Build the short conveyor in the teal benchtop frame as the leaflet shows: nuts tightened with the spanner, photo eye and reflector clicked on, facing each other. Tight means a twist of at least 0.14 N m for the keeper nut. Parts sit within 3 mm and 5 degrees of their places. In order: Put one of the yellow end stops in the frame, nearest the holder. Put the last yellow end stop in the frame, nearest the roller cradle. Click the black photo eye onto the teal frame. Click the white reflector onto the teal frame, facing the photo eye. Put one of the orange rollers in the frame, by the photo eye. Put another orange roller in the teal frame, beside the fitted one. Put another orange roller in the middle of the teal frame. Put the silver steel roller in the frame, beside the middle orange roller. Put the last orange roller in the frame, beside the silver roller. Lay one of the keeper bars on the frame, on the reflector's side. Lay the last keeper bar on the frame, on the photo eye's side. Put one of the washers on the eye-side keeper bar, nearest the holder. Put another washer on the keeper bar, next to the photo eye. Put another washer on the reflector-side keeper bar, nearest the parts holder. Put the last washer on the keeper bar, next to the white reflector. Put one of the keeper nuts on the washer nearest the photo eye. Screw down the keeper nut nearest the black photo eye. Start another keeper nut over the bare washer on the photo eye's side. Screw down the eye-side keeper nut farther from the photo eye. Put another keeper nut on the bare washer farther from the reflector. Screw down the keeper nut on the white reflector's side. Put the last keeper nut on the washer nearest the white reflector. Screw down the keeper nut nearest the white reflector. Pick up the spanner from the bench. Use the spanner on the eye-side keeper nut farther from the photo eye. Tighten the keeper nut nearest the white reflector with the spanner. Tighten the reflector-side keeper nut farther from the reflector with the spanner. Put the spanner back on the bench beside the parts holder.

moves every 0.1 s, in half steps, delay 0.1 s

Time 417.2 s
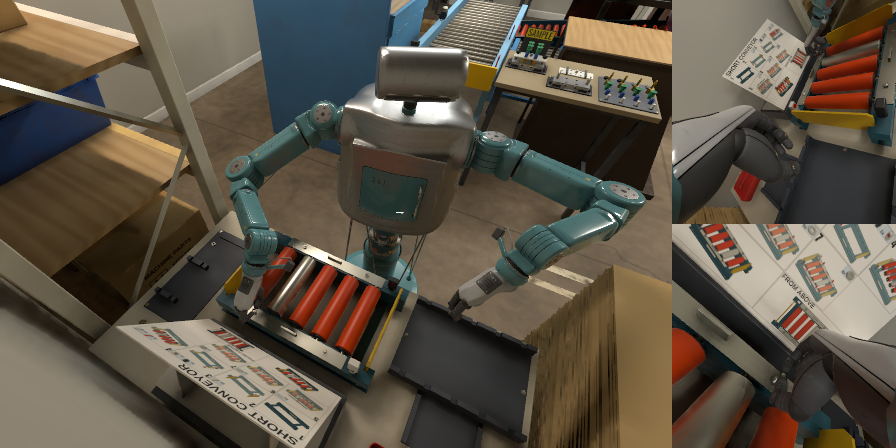C550 R443715351500600499453499412002t517534606i518558607m506544565e430667442 L575674335499600500589501545020t515471625i521436625m504436625e660633379

R500514500
hold
R500506500
R500506500
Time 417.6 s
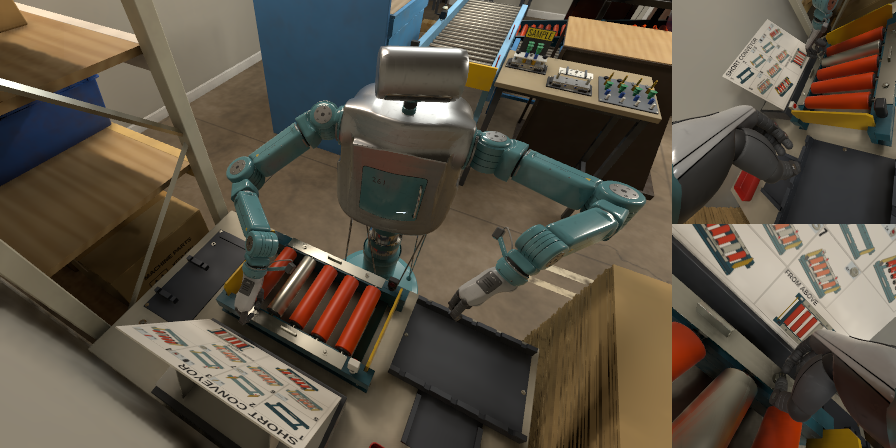C550 R443717351499600499453498412002t517534605i518558607m506544565e430668442 L575674335499600500589501545020t515471625i521436625m504436625e660633379

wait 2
Ri500499499m500500501
Rt500498500i500504500m500500502
Rt499498500i501505500m500500503
Rt496498500i504503500m500500503
Rt492500500i507500500m500500503
Rt491502500i509497500
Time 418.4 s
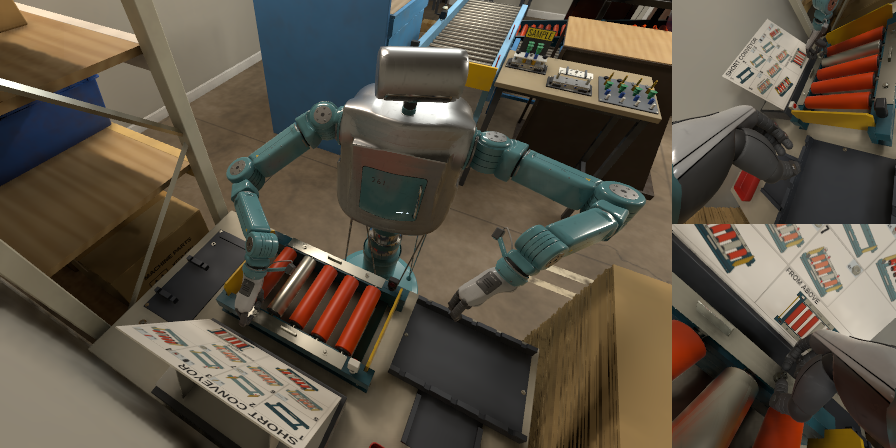C550 R443718351499600499453499412006t515532605i521562607m506544569e430668442 L575674335499600500589501545020t515471625i521436625m504436625e660633379

Rt493503500i506496500m500500502
Rt498504500i502495500
Rt502506499i497494499
Rt505507498i496493498m500500501
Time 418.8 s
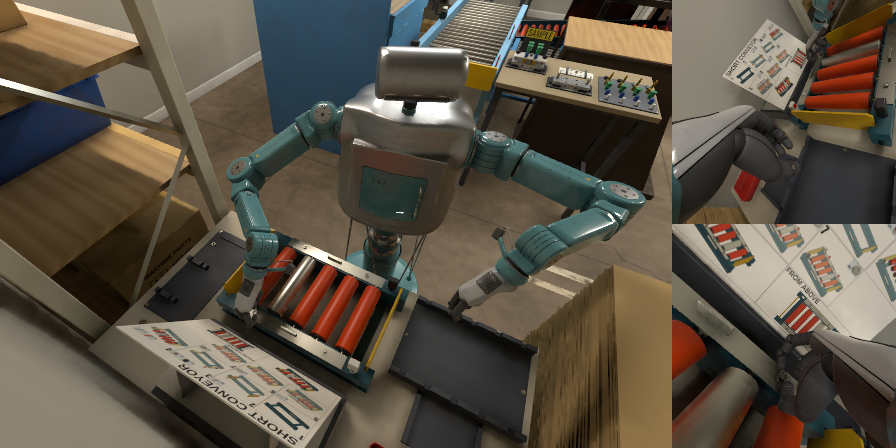C550 R443718351499600499453499412000t507536605i528557607m506544571e430668442 L575674335499600500589501545020t515471625i521436625m504436625e660633379

Rt505504499
Ri497496498
Rt504502499i496497498m500500501
Rt505502499
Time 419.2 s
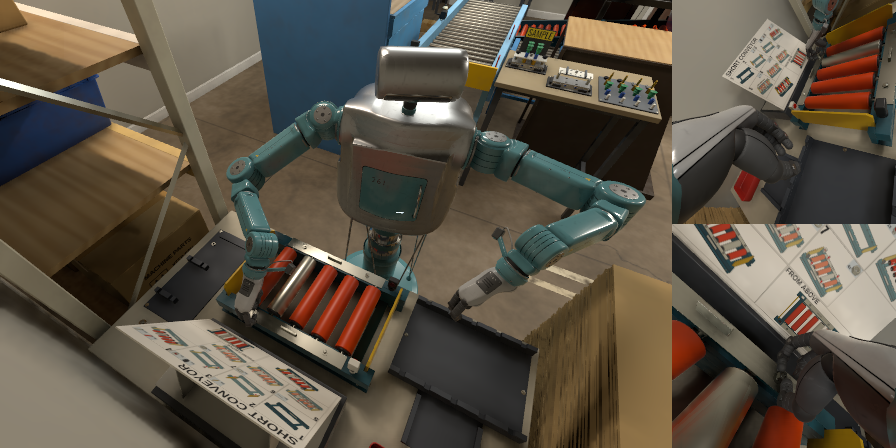C550 R443718351499600499453499412000t510537606i526556607m506544572e430668442 L575674335499600500589501545020t515471625i521436625m504436625e660633379

Rt506502498i496497498
Rt506503498i496497498
Rt506503498
Rt506504498i498496498
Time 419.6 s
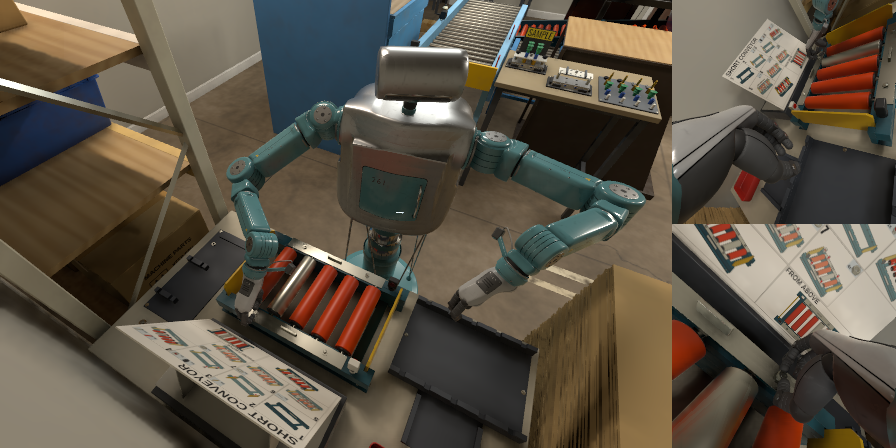C550 R443718351499600499453499412001t514535606i521558607m506544572e430668442 L575674335499600500589501545020t515471625i521436625m504436625e660633379

hold
Rt502499500i499501500
Rt501498499i499504499
Rt501497499i499505499
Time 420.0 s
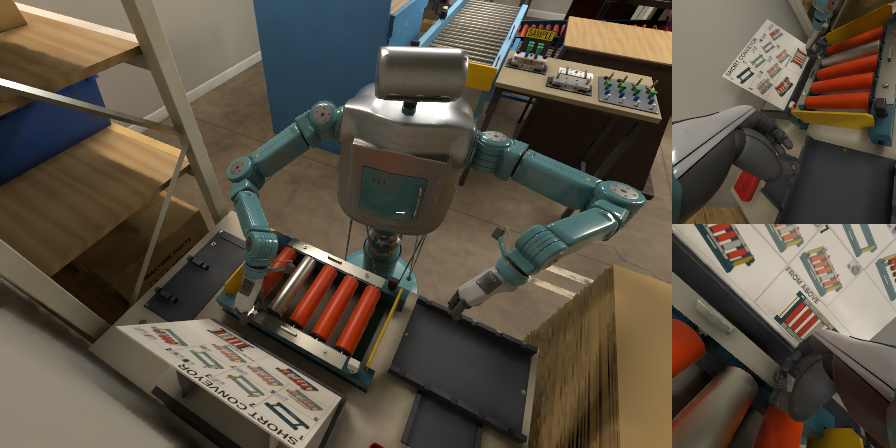C550 R443718351499600499453499412003t518534606i518559608m506544572e430668442 L575674335499600500589501545020t515471625i521436625m504436625e660633379

Rt498498499i502503499
Rt493500500i506500500
Rt489502500i509497500
Rt490503500i508496500
